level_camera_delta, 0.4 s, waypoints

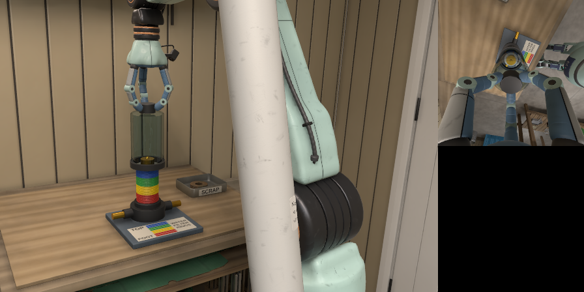R -166 147 968, 0 100 1, 38 1 -93, 33, tips 0 -24 145, 21 12 145, -21 12 146. Base. Camera 1275, 1 24 97, 100 -4 0

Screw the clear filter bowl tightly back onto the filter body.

R499563500500500500485t500521490i473485484m526483484 B500500500
